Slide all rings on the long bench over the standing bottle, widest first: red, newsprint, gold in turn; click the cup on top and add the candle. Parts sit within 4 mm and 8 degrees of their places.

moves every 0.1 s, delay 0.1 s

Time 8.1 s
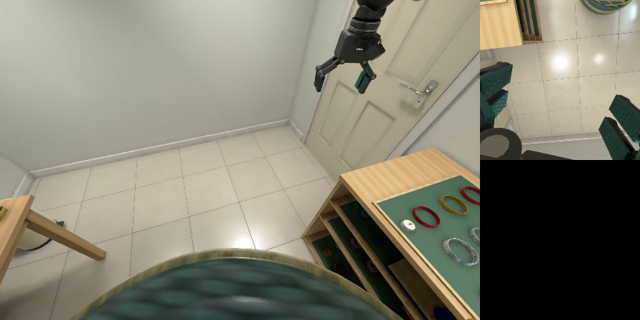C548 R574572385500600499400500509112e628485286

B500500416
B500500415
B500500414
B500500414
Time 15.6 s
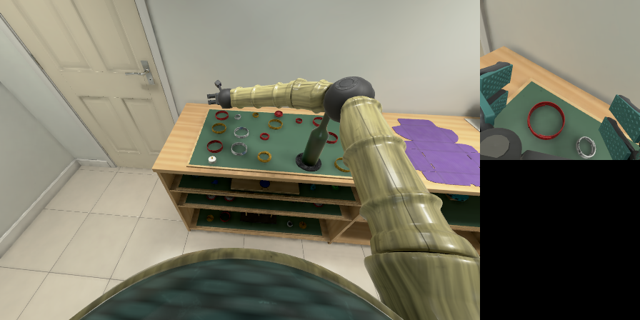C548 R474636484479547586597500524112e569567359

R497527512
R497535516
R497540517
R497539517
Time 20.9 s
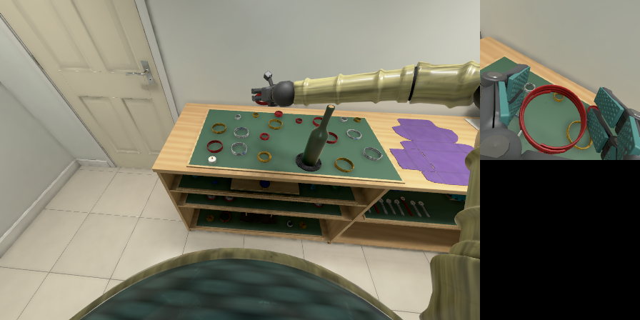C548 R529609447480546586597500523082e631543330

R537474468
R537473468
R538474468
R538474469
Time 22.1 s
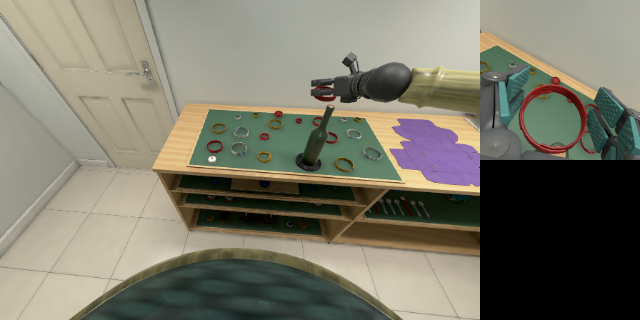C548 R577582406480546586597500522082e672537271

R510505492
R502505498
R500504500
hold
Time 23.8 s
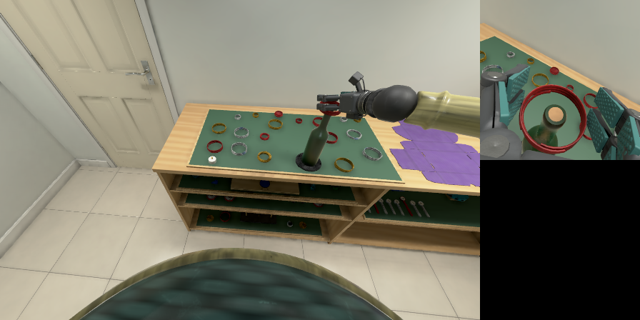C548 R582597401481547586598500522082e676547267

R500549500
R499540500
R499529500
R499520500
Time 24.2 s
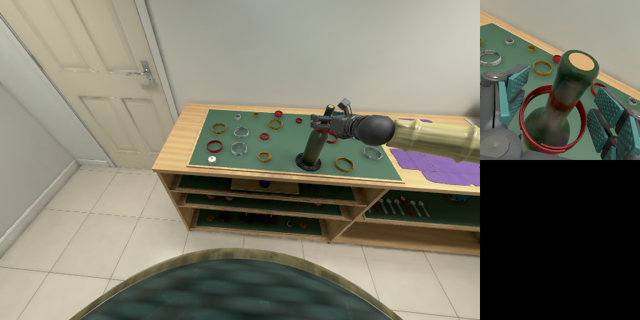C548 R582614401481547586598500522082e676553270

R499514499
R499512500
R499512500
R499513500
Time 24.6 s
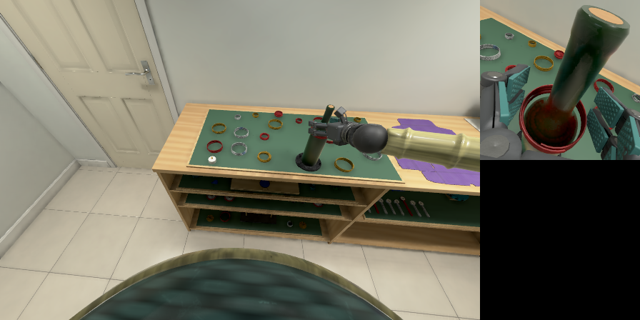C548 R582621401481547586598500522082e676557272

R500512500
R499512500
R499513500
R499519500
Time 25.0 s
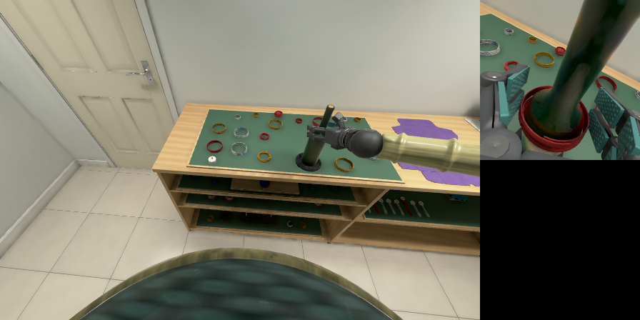C548 R582626401481547586598500522083e676560274

R499525500
R499533501
R499542501
R499546500
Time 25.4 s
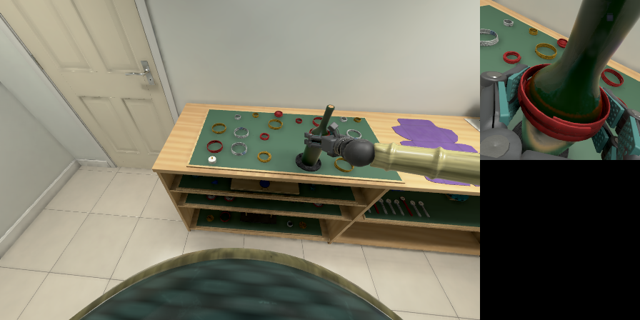C548 R582640401481547586598500522082e676566278

R500546500
R499543500
R499539500
R500530500
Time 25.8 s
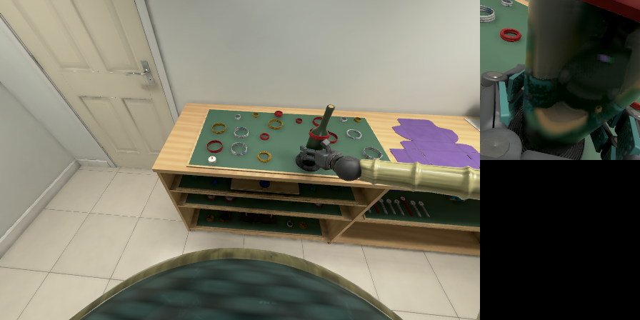C548 R582657401480547586598500522082e674573281

R500519500500500500522
R499508499
R499502499
hold
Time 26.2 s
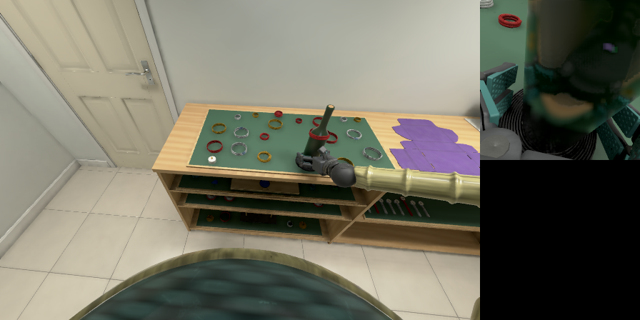C548 R582664401480547586598500522104e674578284

hold
hold
R499491500
R499480500
R499464499
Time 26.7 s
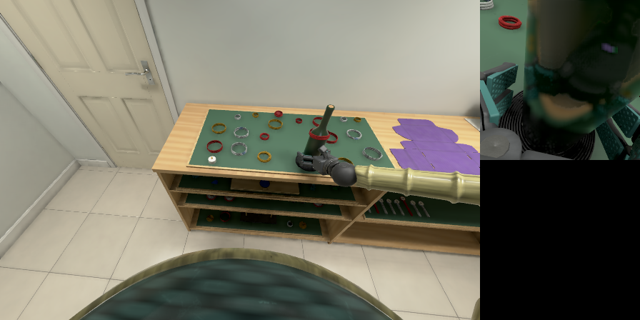C548 R582662401480547586598500522104e674578283

R500453499
R500446499
R499445499
R499449499
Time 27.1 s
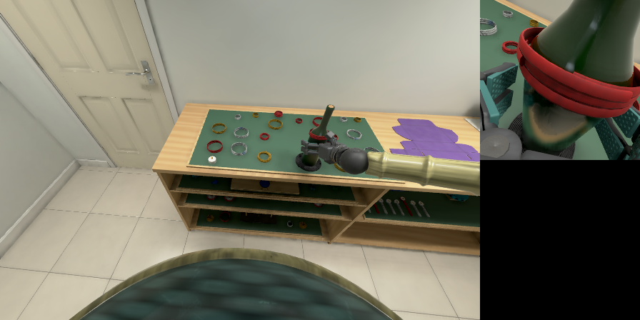C548 R582641401480547586598500522104e676568278

R500457500
R499468500
R499480500e501494495
R500491500
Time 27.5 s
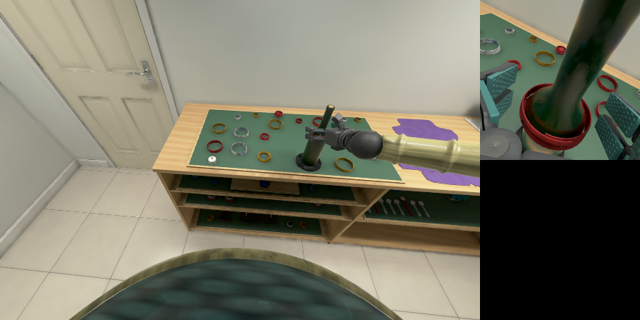C548 R582625400480547586598500522104e676559273

R500497500
hold
hold
R499500502
R499500503500500500478
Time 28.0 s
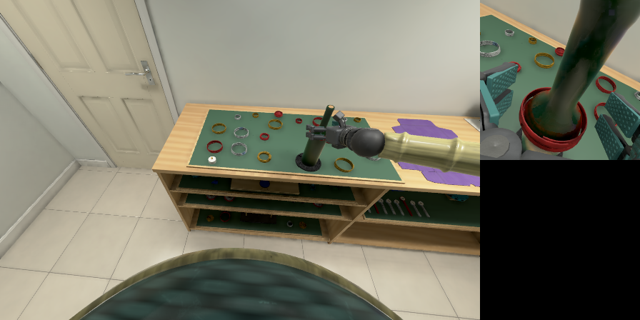C548 R582624400480547586598500522104e677559273

R499500503
R499500501
hold
hold
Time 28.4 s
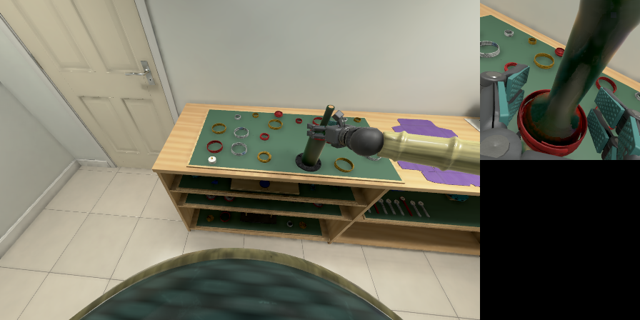C548 R582624401480547586598500522083e676559273

hold
R499499499
R499495499
R499490499
R500488498
R500491497
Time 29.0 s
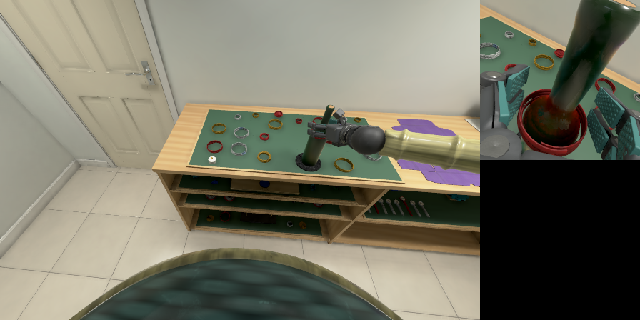C548 R582621401480547586598500522083e676558273

R500500498
R500507500
R499511501
R499513500
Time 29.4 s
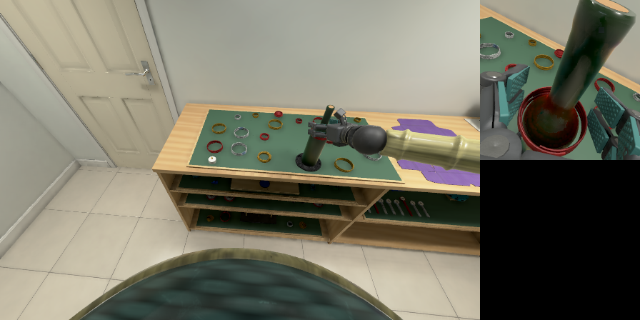C548 R582622401480547586598500522083e677558272

R499512500
R499513500
R499516500
R500522500
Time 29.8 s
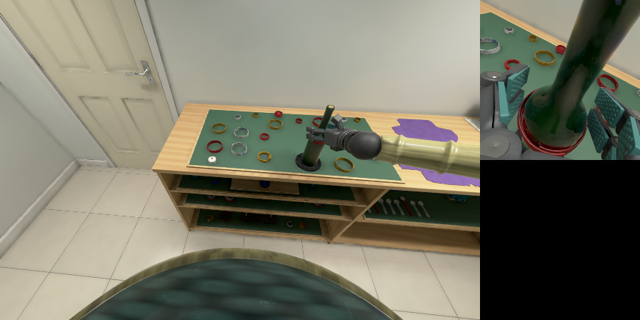C548 R582628401480547586598500522083e676560274

R500532500
R499541500
R499546500
R500545500
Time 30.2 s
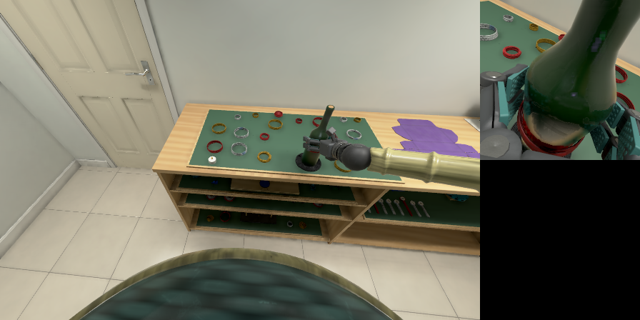C548 R582643401480547586598500522083e676567277

R499543499
R499539499
R500529499
R500519499500500500521
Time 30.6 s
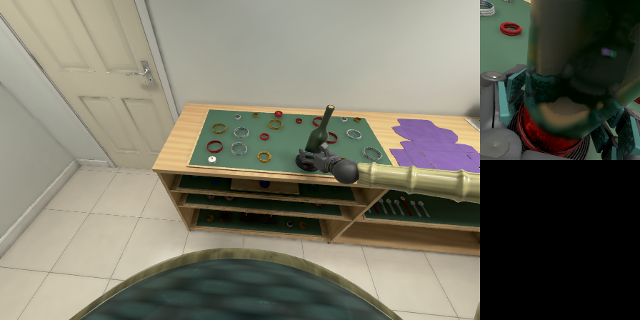C548 R582661400480547586598500522083e674576282

R499509499
hold
hold
hold
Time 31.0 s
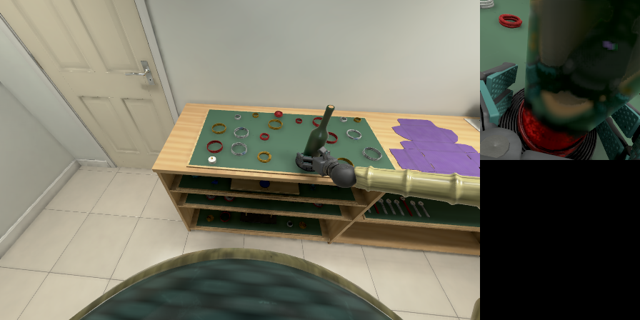C548 R582664400480547586598500522104e674579283

R500500500
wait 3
R501497492
R503493481
R507488467
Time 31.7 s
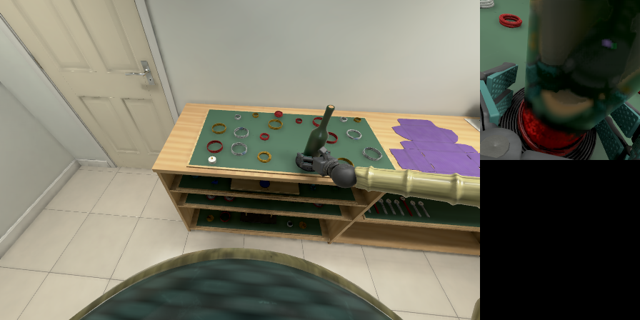C548 R582664399480547586598500522104e674579282

R511485457
R515483453
R519484456500501500500
R528487470500503500500
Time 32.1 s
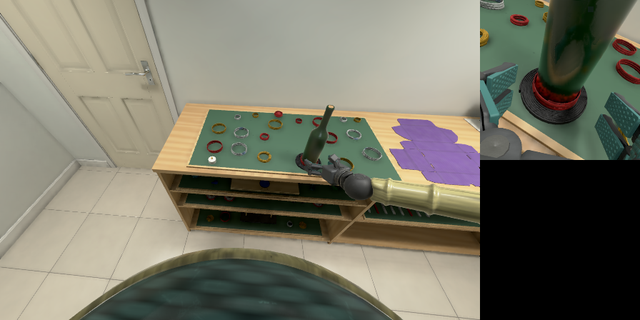C548 R588657380481547586598500522104e682578257

R537491487500505500500
R545496506500507500500
R550499520500508500500
R552501525500509500500
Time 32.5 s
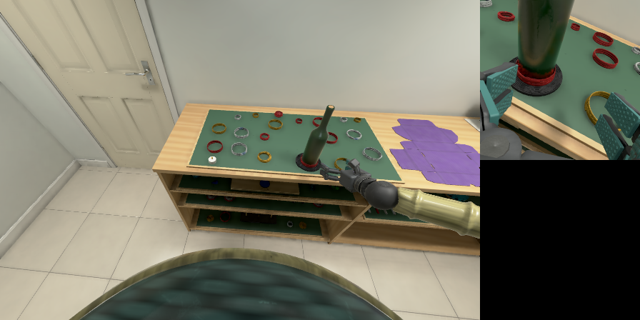C548 R602654376487547587599500515104e684579245

R552501526500509500500
R551500526500509499500
R551500526500509499500
R549500527500508500500
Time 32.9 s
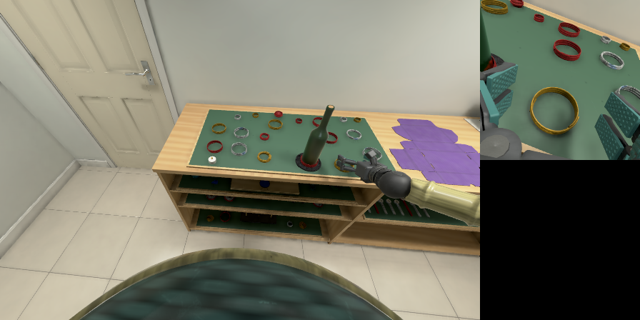C548 R624655387498547588600500503104e684578243

R549499527500508500500
R550499527500509500500
R549499526500509500500
R545499524500508499500
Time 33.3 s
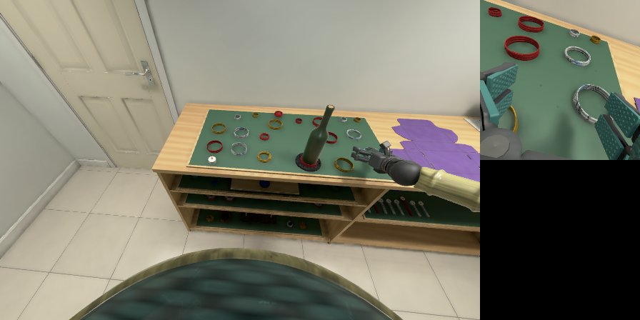C548 R646655398508547588600501491104e684577247

R538499520500507499500e499501512
R527499514500505499500e499502507
R517499508500503500500e499500505
R507498504
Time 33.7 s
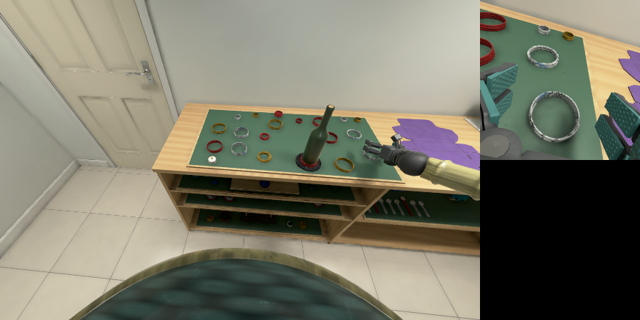C548 R664655408517547587598500481104e683576253

R501499501
hold
hold
hold
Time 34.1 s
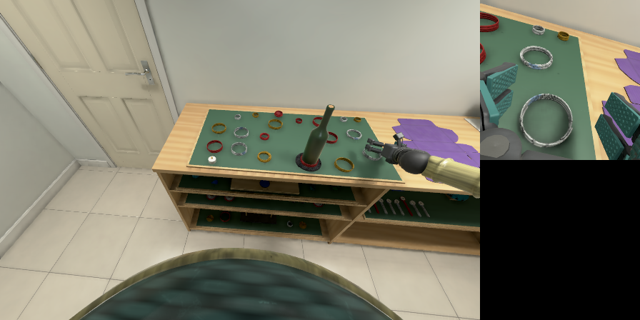C548 R665654408517547586598500480104e683576253

hold
R499505504
R499512508
R499518510
R499520509
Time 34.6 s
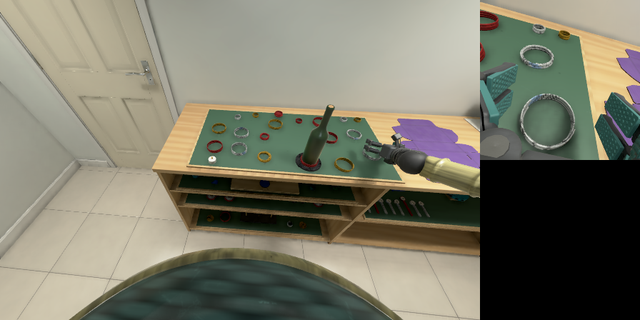C548 R665657410517547587598500480104e682576256

R499517505
R500512502
R499506500
hold
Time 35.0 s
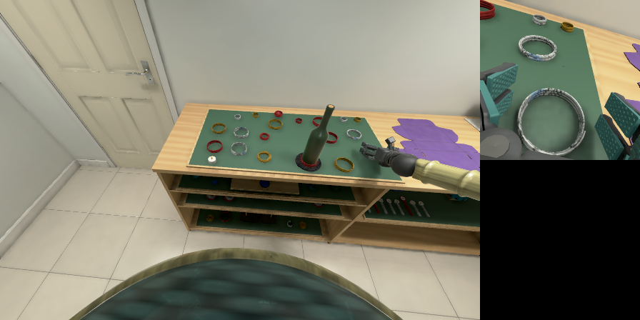C548 R665665412517547587598500480104e681578261

hold
R499499500500500500478
hold
hold
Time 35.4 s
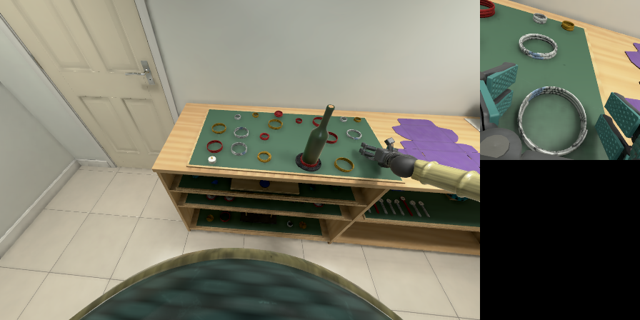C548 R665665413517547587598500480103e681579261

R500500500
hold
hold
R500498500
R500492500
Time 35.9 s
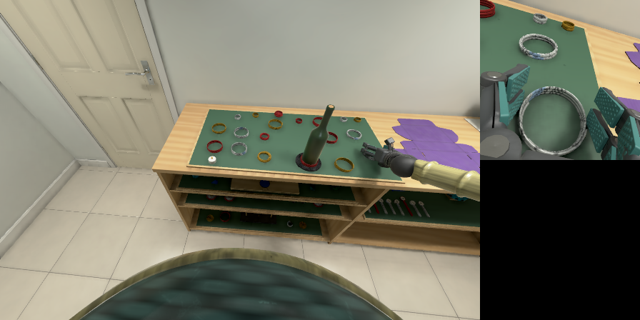C548 R665665413517547587598500480083e681579262

R499483500
R499472500
R498467499
R499472500
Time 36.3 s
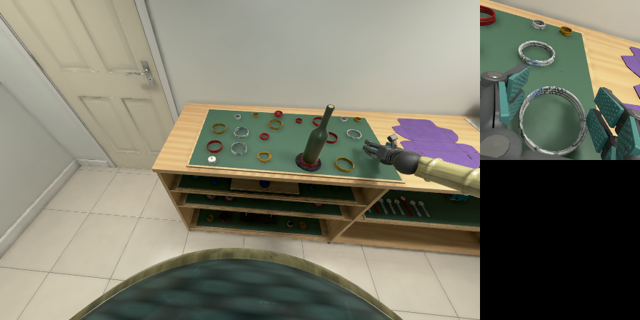C548 R665659413517547587598500480082e682576259

R500482500
R499491500
R499497500
hold
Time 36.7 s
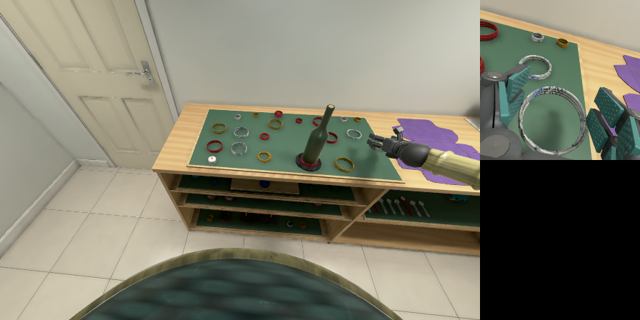C548 R665650412517547586598500480082e682574256

hold
R494493499
R487486498500499499500
R477476496500497499500
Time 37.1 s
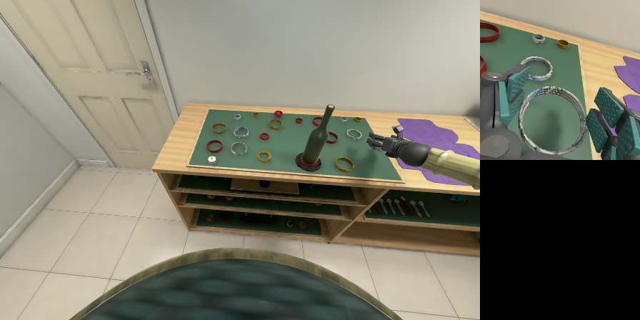C548 R663648412517547587598500481082e682573256

R469468495500495500500
R464461495500495500500
R463460495500495500500
R463460495500494500500
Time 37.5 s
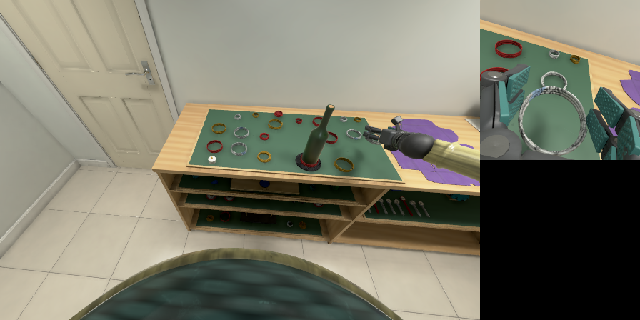C548 R651635410512547588599500487082e683570253

R463461495500494500500
R462460494500494500500
R461459495500494500500
R462460495500495500500
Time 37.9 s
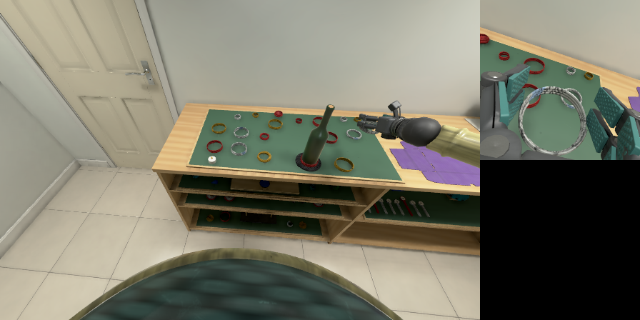C548 R633615408503547588600500496082e683565251

R462460495500495500500
R463460494500494500500
R462460494500494500500
R461461494500494500500
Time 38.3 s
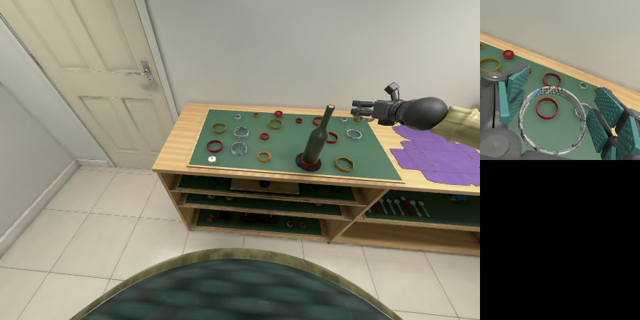C548 R617598405496547588600500504082e682559253

R460463495500494500500
R456467495500493500500e496485511
R453473494500493500500
R453484493500493500500
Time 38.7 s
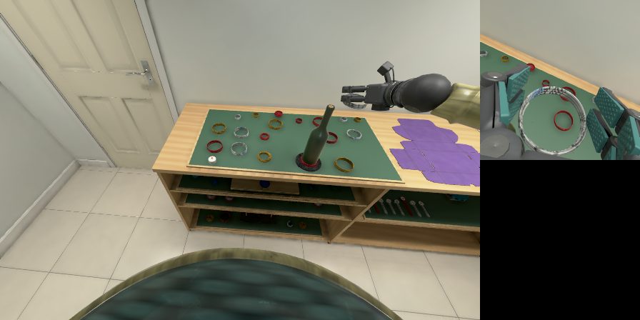C548 R601585403489547587599500513082e680554256

R456491494500493500500
R464499495500494501500
R475503496500496501500
R487505498
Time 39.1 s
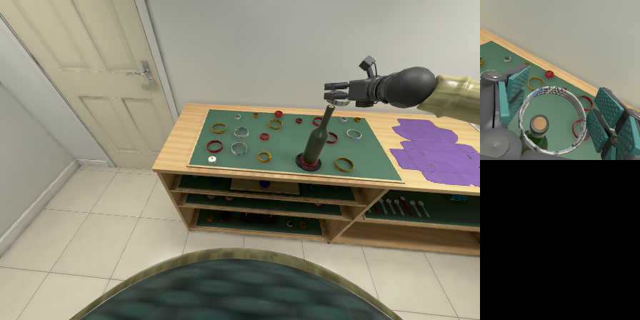C548 R583583401481547586598500522082e677547264

R495505499
hold
R500501500
R500500500
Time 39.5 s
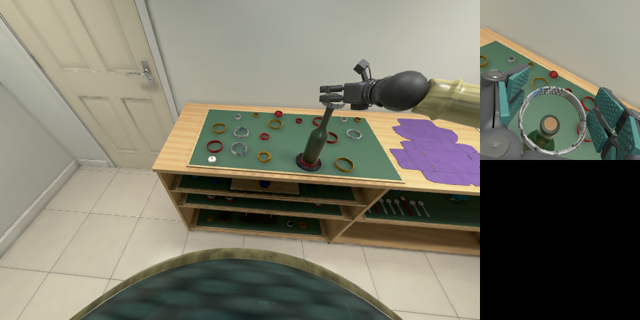C548 R582584401480547586598500522082e677547265

hold
R499501500
R499508500
R499517501
R500531501
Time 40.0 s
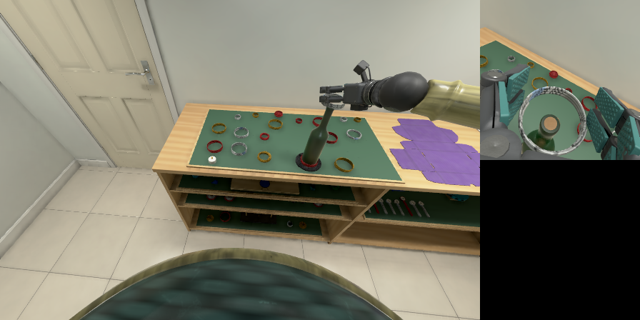C548 R582587401480547586597500522082e677549266

R500542501
R500549500
R499547500
R499539499
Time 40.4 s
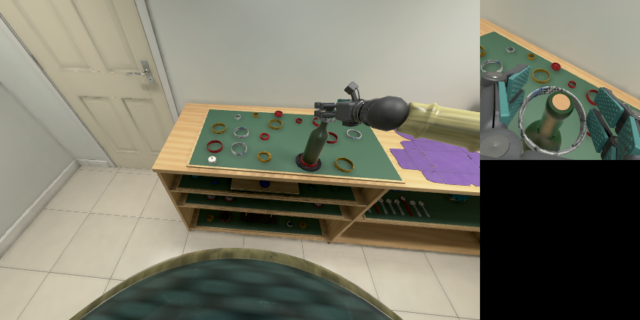C548 R582602401480547586598500522082e677554268

R499530499
R499521499
R499515500
R500512500
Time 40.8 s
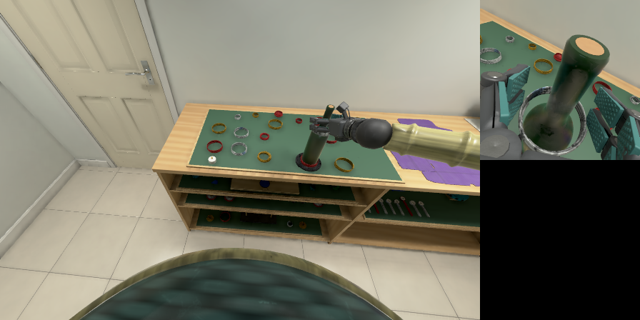C548 R582617401480547586597500522082e677560271

R500512500
R500511500
R499511500
R499512500
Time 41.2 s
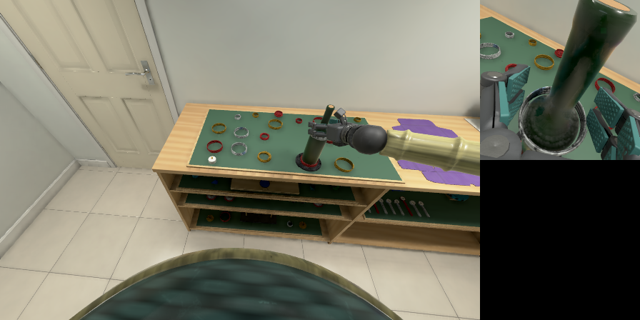C548 R582622401480547586597500522082e677562272

R499512500
R499513499
R499517499
R499526500
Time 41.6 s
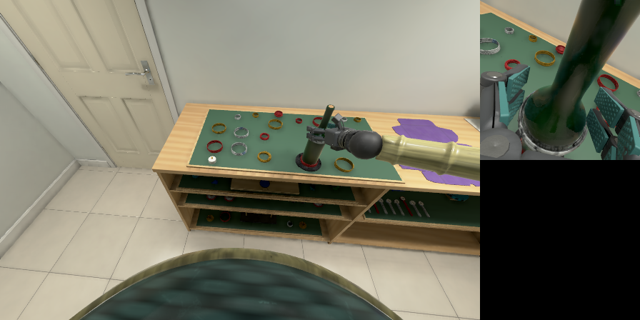C548 R582628401480547586598500522082e677565273

R499535500
R499541500
R500543500
R500541499
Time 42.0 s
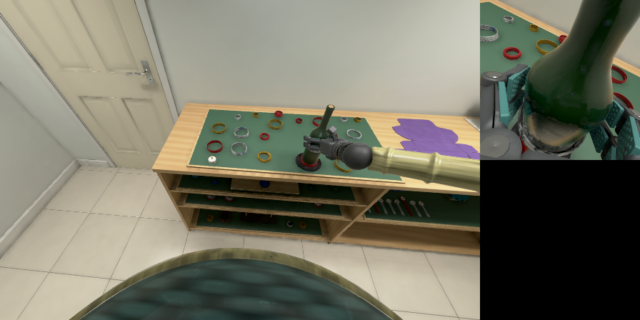C548 R582644401480547586597500522082e676572278

R499537499
R499528500
R499518500500500500522
R499508499
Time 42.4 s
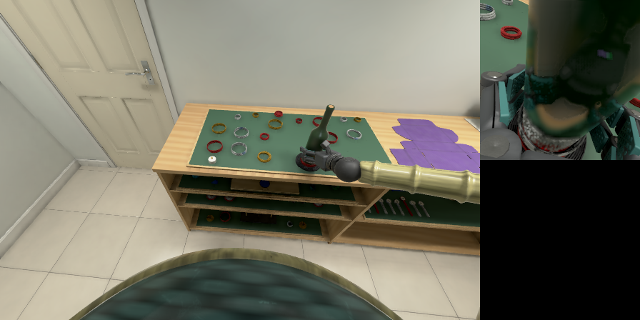C548 R582658400480547586597500522082e675578281

hold
hold
R500500500
hold
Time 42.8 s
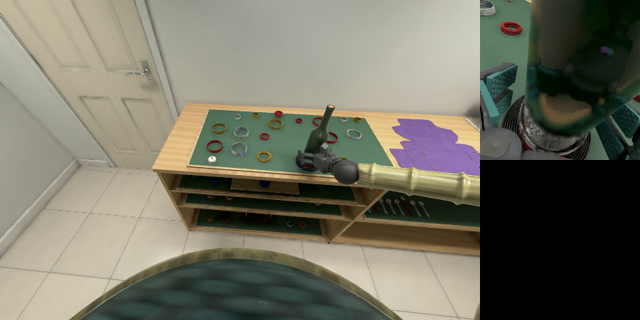C548 R582659400480547586597500522104e675579281

hold
hold
R501498493
R503496483
R506494470
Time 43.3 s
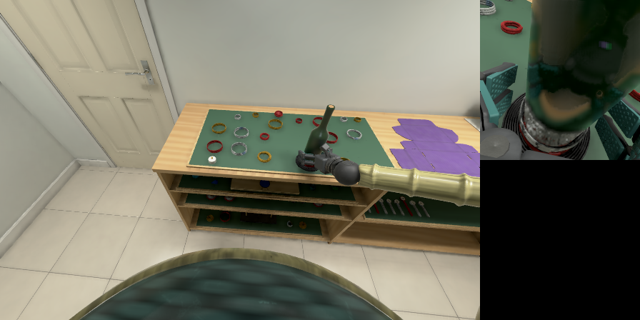C548 R583659398480547586598500522104e675579279

R510492460
R513491455500501500500
R516491456500502500500
R522493468500505500500
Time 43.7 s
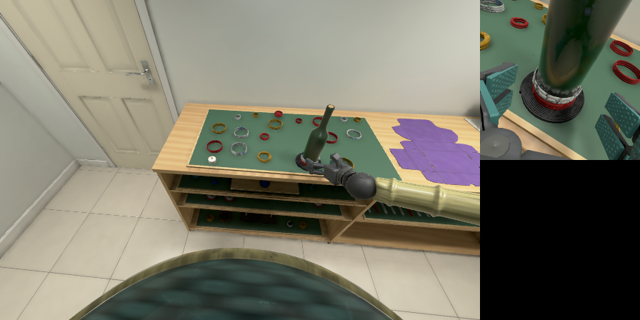C548 R587655381481547586598500521104e681579263

R528495483500509500500
R535497501500513500500
R540499515500516500500
R543501522500518500500
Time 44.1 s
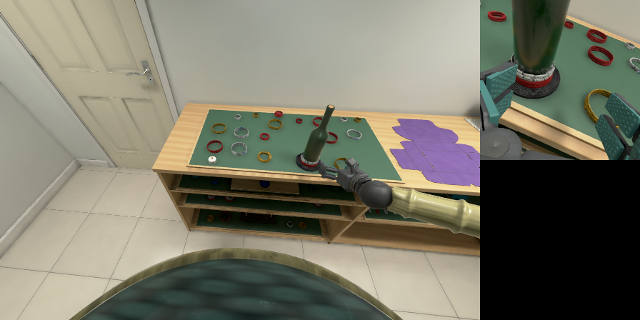C548 R601654376494547588600501506104e684580249

R542501525500518499500
R536501523500516499500
R529501519500514500500e497501515
R521501514500510500500
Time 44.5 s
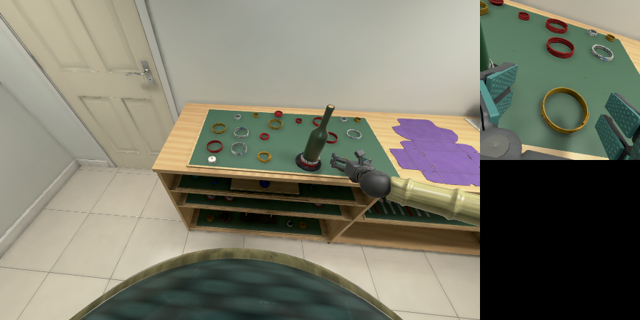C548 R617654386516547587598500482104e683579254

R513500510500506499500
R506498505500503500500
hold
hold
